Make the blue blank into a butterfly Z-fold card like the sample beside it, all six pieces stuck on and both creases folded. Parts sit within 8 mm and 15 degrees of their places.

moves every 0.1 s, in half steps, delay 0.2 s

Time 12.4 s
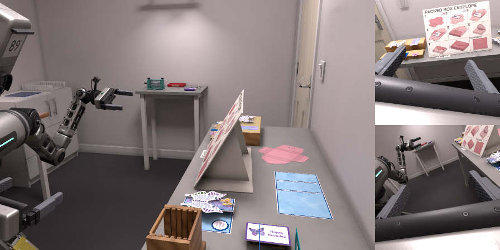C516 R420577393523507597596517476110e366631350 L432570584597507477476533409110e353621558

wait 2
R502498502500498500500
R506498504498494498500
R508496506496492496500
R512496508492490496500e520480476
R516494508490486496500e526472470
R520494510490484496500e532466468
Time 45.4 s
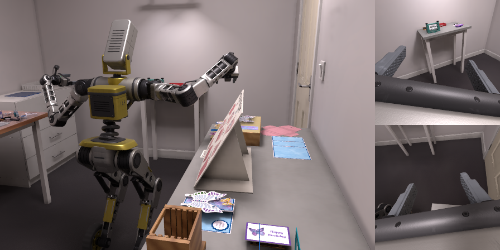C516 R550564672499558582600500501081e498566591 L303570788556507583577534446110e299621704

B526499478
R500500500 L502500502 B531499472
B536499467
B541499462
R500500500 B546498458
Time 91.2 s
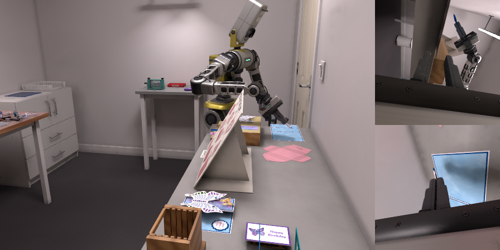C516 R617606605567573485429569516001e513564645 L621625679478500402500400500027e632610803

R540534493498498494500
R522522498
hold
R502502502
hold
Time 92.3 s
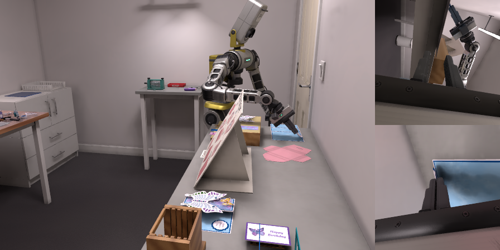C516 R628617603562577487424563516001e528571641 L621625679478500402500400500027e632611803

R494516502507500536500
R496514500507500536500
R498512500507500536500
R500508500507500536500
R502506500507500536500
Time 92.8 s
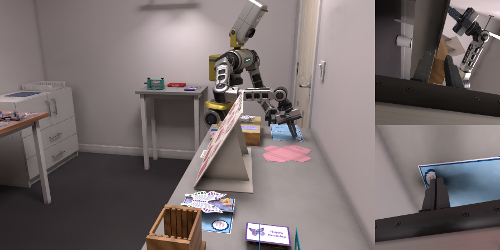C516 R627621603532594493408533520001e542573638 L621625679478500402500400500027e632611803

R502506500507500538500
R502508500507502536510
R500508500506500526506
R500506502502500512500
R500504500
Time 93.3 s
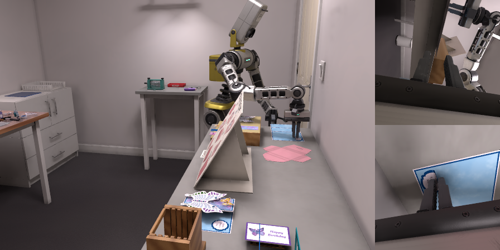C516 R627623603498600501402498521007e565571637 L621625679478500402500400500027e632611803

R498516500
R500516500
R500512500
hold
R500512500502500500540
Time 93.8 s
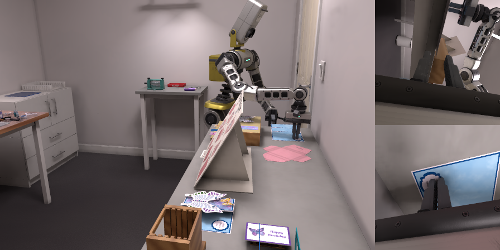C516 R627624603497600500402497521004e566572638 L621625679478500402500400500027e632611803

hold
hold
hold
hold
hold
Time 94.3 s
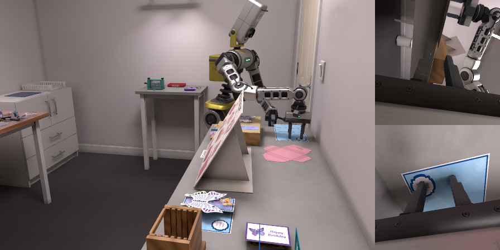C516 R628624603498600501402498521043e566572638 L621625679478500402500400500027e632611803

R500498500500498500500
R498480502502494496500
R498450502502488486500
R498428504502482478500
R496426506504478474500
R494432508506476472500
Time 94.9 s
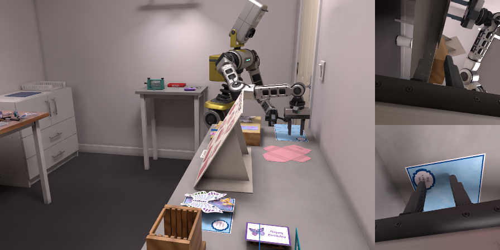C516 R627617603505600502401504515044e563570636 L621625679478500402500400500027e632611803

R492440510508478470500
R490448510508478470500
R486456512506478472500
R482460514506478472500
R480466516506478470500
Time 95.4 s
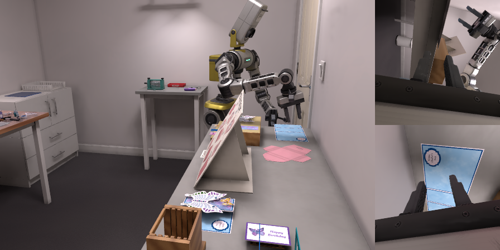C516 R625600606530595511405530495044e549566634 L621625679478500402500400500027e632611803

R476472516506476470500e446494509
R470478518506476472500
R464482517504476472500
R458486519500474474500e438488517
R452490521496474474500e444506523
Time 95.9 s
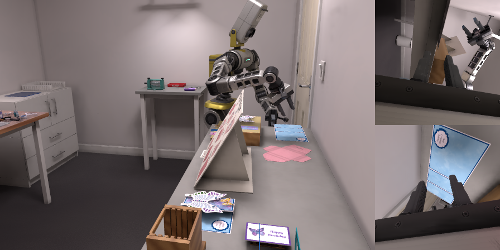C516 R618592610550583525420555478044e534563636 L621625679478500402500400500027e632610803

R442498521492474478500e450528531
R432502521488474480500e455544539
R424508519482474484500
R414514515476476488500
R410518513472478494500
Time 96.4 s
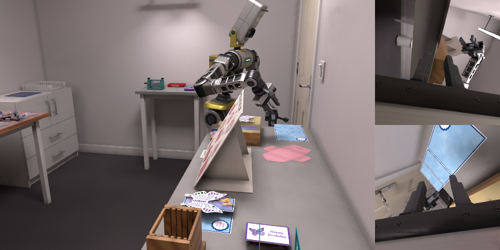C516 R603590616561573533442568456044e519567643 L621625679478500402500400500027e632611803

R410520513470482498500
R410522511468484500500
R410524509466484500500
R410526507466486502500e461520565
R412526507466488502500e461516569
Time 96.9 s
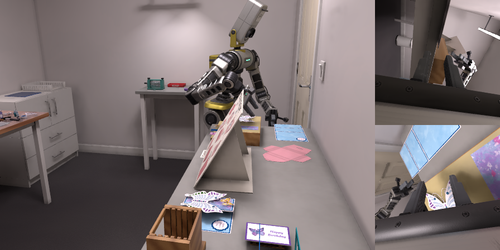C516 R579594619560577523457555428044e508579659 L621625679478500402500400500027e632611803

R412526507466488502500
R410528507466488502500
R408530507466486502500
R408528505466486502500
R408528505466488502500
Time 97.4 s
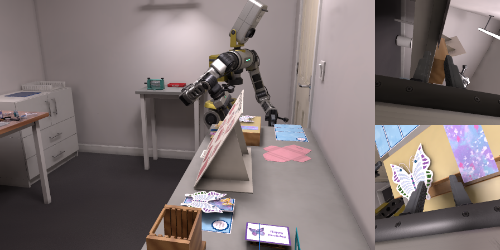C516 R554601621558581503466528410044e499585678 L621625679478500402500400500027e632611803

R412528505468488502500
R432522503476490502500
R456514501486492500500
R478508500492496500500
hold
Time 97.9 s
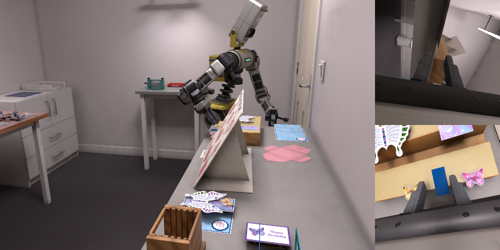C516 R533608622558580487476502403044e496588696 L621625679478500402500400500027e632611803

R500500500
hold
R502502500
R506514500
R510530500
R508532500
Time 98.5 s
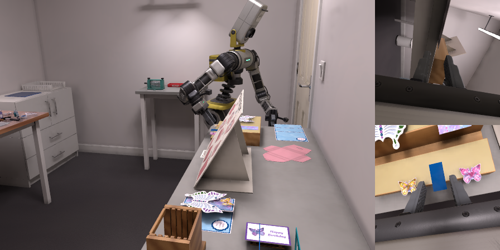C516 R531609622558580486477500403044e496588698 L621625679478500402500400500027e632611803

R504524500
R502516500
R502510500
hold
hold
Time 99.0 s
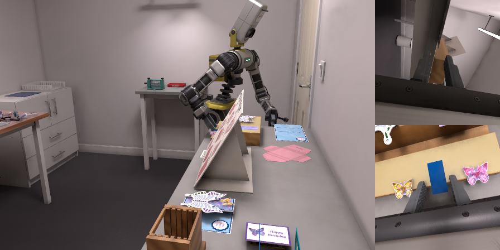C516 R532615622558580486477500403044e497590699 L621625679478500402500400500027e632611803

R500500500500500500484
hold
hold
R500500500502498500497
hold
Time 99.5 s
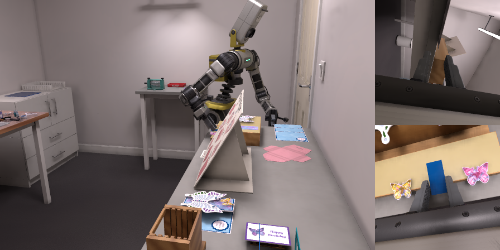C516 R533616622559580486477500403030e497590699 L621625678478500402500400500027e632611803

R500498500500500500500
R500494502
R500492502
R500492500
R500488498
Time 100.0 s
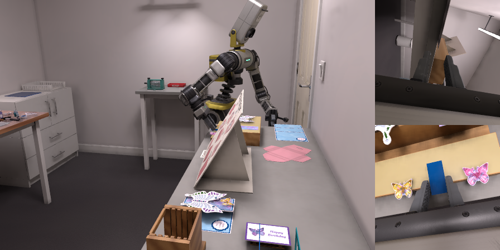C516 R533615622559580486477500403030e497590699 L621625679478500402500400500027e632611803

R500486500e502500494
R500490500
hold
hold
hold
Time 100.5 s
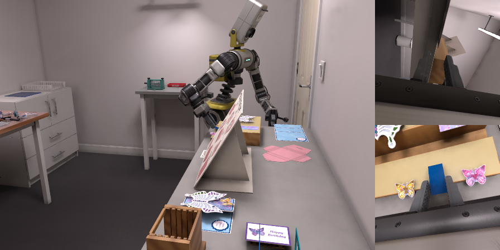C516 R533612622558580486477500403030e497589698 L621625679478500402500400500027e632610803

R502486500500502500500
R504468498500508500500
R516448496502518502500
R530438492504528504500
R550440487504534506500
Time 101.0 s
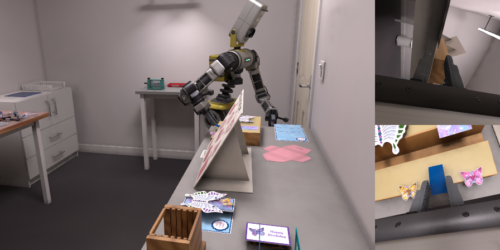C516 R534606621557580483470501405030e496588697 L621625679478500402500400500027e632610803

R568450483504536504500
R584464481504536504500e511500450
R592476479504536504500e517498436
R598486479504536504500
R602496479504536504500
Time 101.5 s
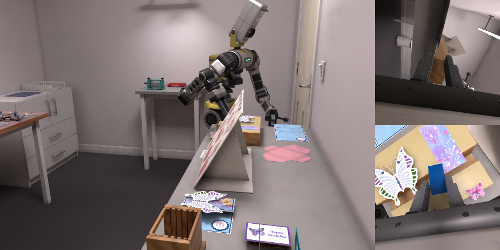C516 R551595617546584470444502417030e497587690 L621625679478500402500400500027e632610803

R602504479504536502500
R602510481504534502500
R602516483502534502500
R600522483500536502500
R588524487500534500500
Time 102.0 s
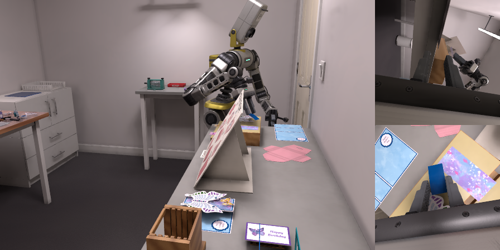C516 R578595612531587461420501440030e504582666 L621625679478500402500400500027e632610803

R574524489500530498500e549440425
R562524493498530498500e551442435
R552526495498532500500e559468451
R546528497498532500500e566504469
R542532499494534498500e570540489
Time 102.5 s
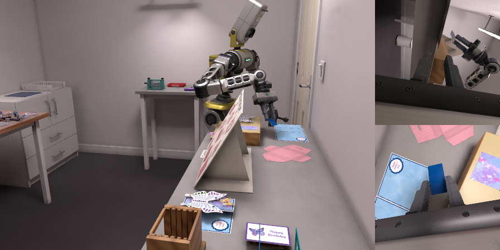C516 R599601609516586452406499467030e518568644 L621625679478500402500400500027e632611803

R538536505492536498500e570550497
R532534506492536500500e564534497
R524532508492534500500e558522497
R518532508494534498500e550518501
R514532508494530498500e544518503
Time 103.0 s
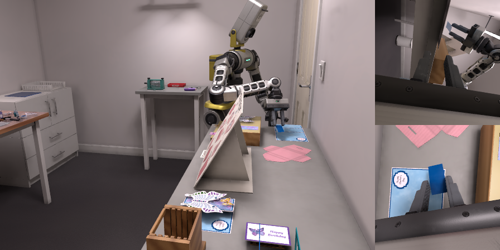C516 R609610609499583444400499499030e537575640 L621625679478500402500400500027e632611803

R510522508494522500500e534510502
R506514506496514500500e522504500
hold
hold
hold
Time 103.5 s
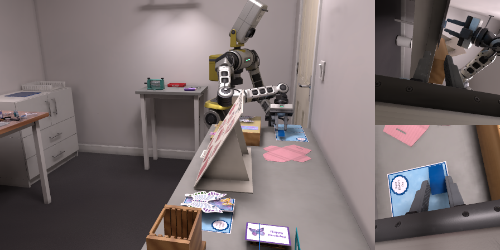C516 R612616611488580441402500521030e547578640 L621625679478500402500400500027e632611803

R500514500e498496498
R498526500502502500500e498490494
R496528500e498490494
R498522498500500500500e498492496
R500516500e500494496
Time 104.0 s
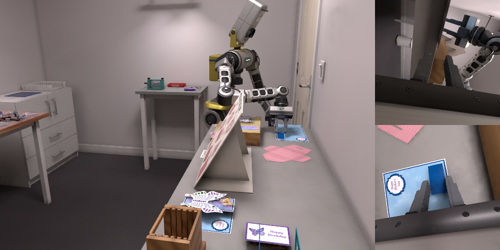C516 R612620611487580442402500522030e547577639 L621625679478500402500400500027e632611803

R500508500500500500510e500492496
R500504500500500500509
hold
hold
hold
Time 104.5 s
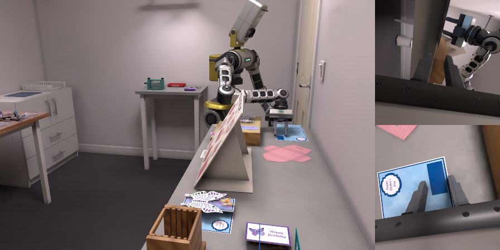C516 R612622611487580441402500522039e547575639 L621625679478500402500400500027e632610803

hold
R500490500
R500484500500500500461e500486492
R500488498e500482490
Re500488494
R502504498
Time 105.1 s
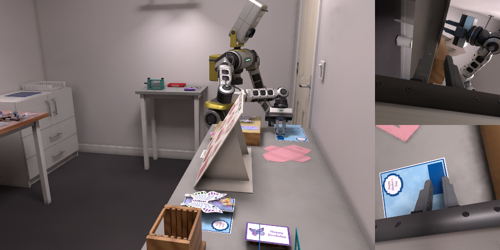C516 R612620611487580441402500521003e547574638 L621625679478500402500400500027e632611803

R500510500e502492496
R500518500
R500520500
R500514500
R500512502
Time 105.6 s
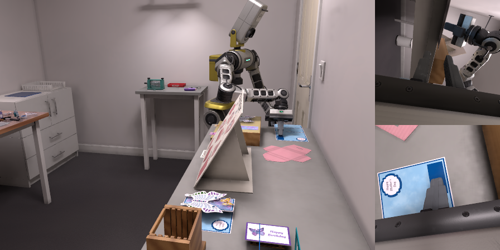C516 R612622611487580441402500522000e547572637 L621625679478500402500400500027e632611803

R500502502
R500490498
R496488484
R492494470
R494512476
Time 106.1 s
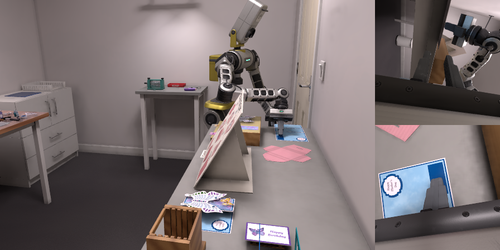C516 R612621610487580441402500521000e547572637 L621625678478500402500400500027e632611803

R498524492
R502518500
R500510502
R500500502
R500488498
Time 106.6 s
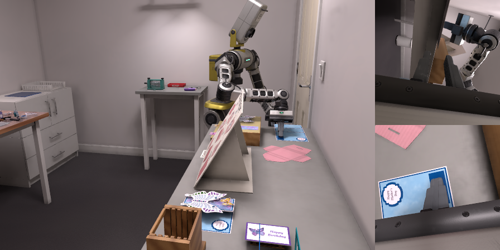C516 R611623606487579441402500522000e546571637 L621625679478500402500400500027e632610803

R496486484
R494494472
R494512478
R498524492
R500520500
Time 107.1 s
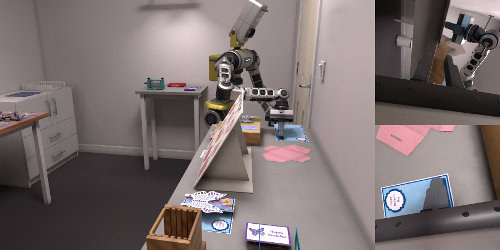C516 R610621603487580441402500522000e546570636 L621625679478500402500400500027e632611803

hold
hold
hold
R500498500504496500500
R498480500506492500510
R492450500508482500508
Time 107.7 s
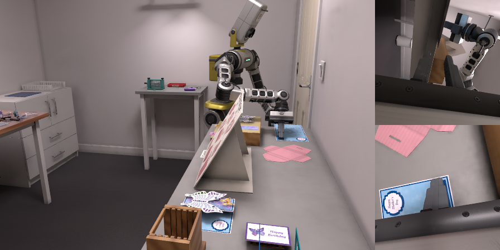C516 R610623602487579441402500522000e546570636 L621625679478500402500400500027e632611803

R484430502514474502506
R474430500516468502500
R464438499516466500506
R452450501518466500500
R444458501518466502505
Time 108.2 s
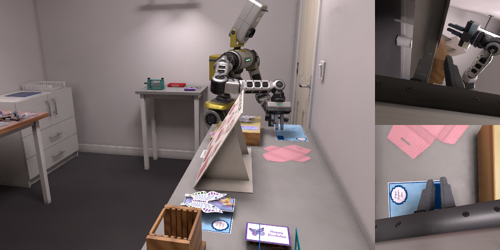C516 R607610602497585447400498503012e536560634 L621625679478500402500400500027e632611803

R438468501516466502500
R432476501516466502505
R426486503516466504500
R422490503514466504504
R420496503512464504500
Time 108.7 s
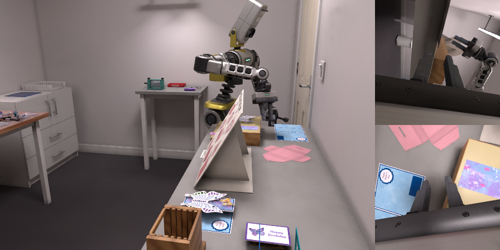C516 R591599602510592462404498470028e517534639 L621625679478500402500400500027e632611803

R420500503510464502503e461446549
R420504503510464504500e465466544
R420508503508462506503
R420512505506462506500
R418516505504462506503
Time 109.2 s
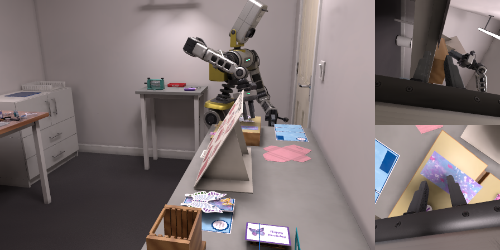C516 R569598603517596477419500441035e506515652 L621625679478500402500400500027e632611803

R418518505504462506500
R420520505504462506503
R420522505502462506500
R420522505502462506500
R420522505502462506500
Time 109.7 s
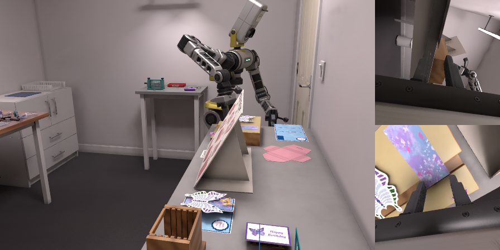C516 R547603604519597487444500417044e498513661 L621625679478500402500400500027e632611803

R426522505502464506503
R446518505502474506500
R466512504502484504500
R484506502502492502500
hold
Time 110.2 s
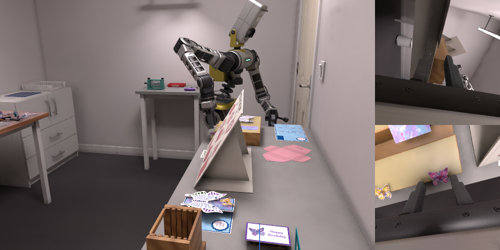C516 R528608606517598495473500404047e494517665 L621625679478500402500400500027e632610803

R500500500
Re496506502
hold
hold
R500516498
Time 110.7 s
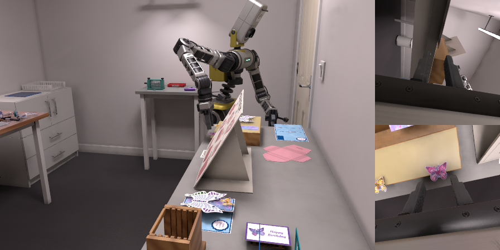C516 R526609606517599496476500403047e493518665 L621625679478500402500400500027e632610803

R498532496498498500500
R500534496
R502524498
R502514498
R500508500
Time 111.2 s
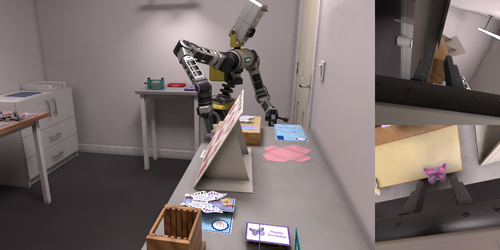C516 R525614605517599496477499403047e494520663 L621625679478500402500400500027e632610803

R500504500
hold
hold
R500500500500500500486
hold
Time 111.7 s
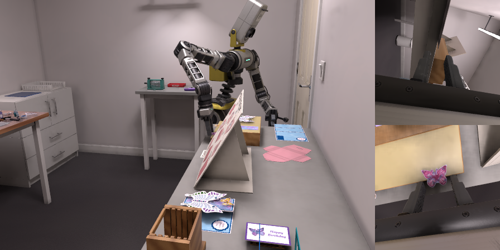C516 R526617605517599495477499403047e494521662 L621625679478500402500400500027e632610803

hold
R500500500500500500497
hold
hold
hold
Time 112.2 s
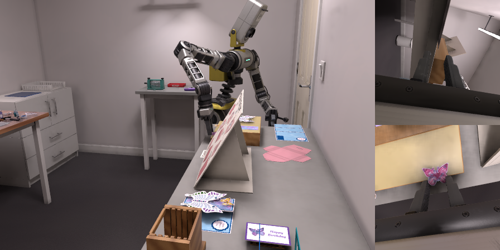C516 R526617605517599495477499403031e494521662 L621625679478500402500400500027e632610803

hold
hold
R500500500500500500518
hold
hold
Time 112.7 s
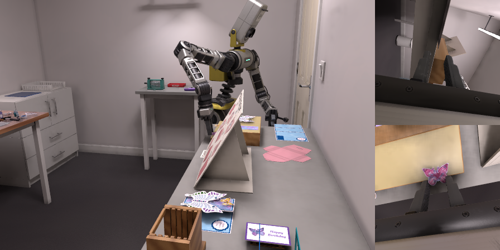C516 R526617605517599495477499403031e494521662 L621625679478500402500400500027e632610803

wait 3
R504500496
R508502494502498498500
hold
R504504498
hold
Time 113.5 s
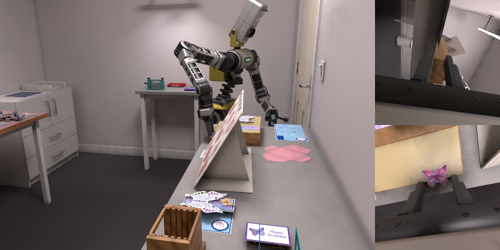C516 R527617605517598496478500403049e494521661 L621625679478500402500400500027e632610803

R500500500500500500484
R498500500
hold
hold
hold
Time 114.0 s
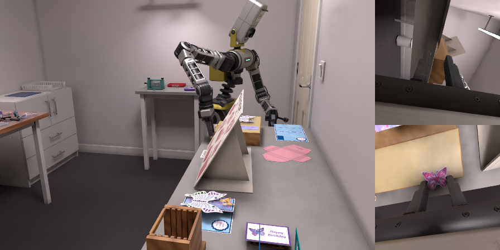C516 R527617604518598497478501402035e495522661 L621625679478500402500400500027e632610803

R500500500500500500497
hold
R500500500500500500497
hold
R502492500
R504478500500502502500
R514456502500504502500
R534434502500508500500
R558426503500510500500
R580434503500510500500
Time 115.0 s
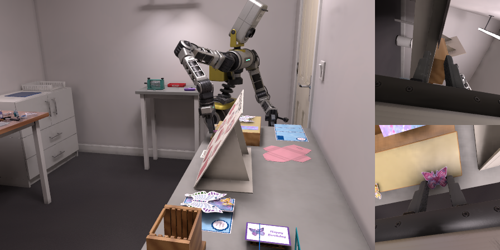C516 R528612604517599496476500403035e494519662 L621625679478500402500400500027e632610803

R592450503500510500500e516492484
R600464503500510498500
R604474503500510498500
R608484506500508500500
R610496506500508500500
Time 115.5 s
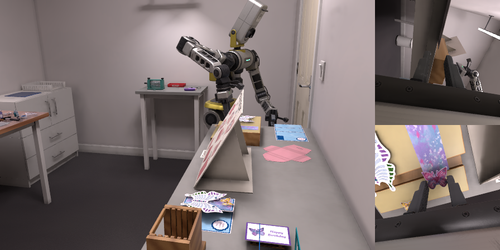C516 R550596605516598494467500405035e498515660 L621625679478500402500400500027e632611803

R608504504500510498500
R606512504500510498500
R606522504500510500500
R602536501500512500500
R594552501500512498500
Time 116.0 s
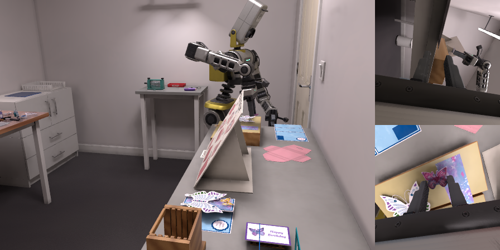C516 R579595607516598493460500408035e510524646 L621625679478500402500400500027e632611803

R584564501500512498500
R570572501500512500500e560580479
R554566499498510500500
R534548498498508500500
R516528500
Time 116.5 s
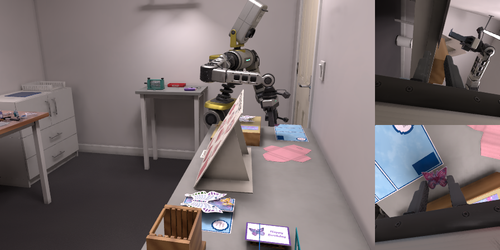C516 R603610607515599492450501414035e527549635 L621625679478500402500400500027e632611803

R506510500
R502502502500500498500
hold
hold
R500512502
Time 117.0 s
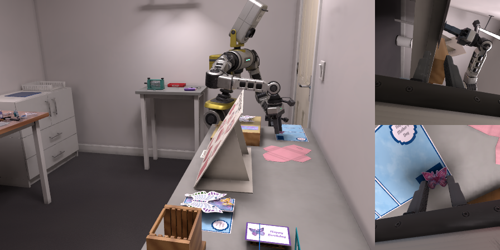C516 R608617607515598491447500415035e532554634 L621625679478500402500400500027e632610803

R500524502500502500500
R500528502
R502522500
R502514500
R500508500500500500509
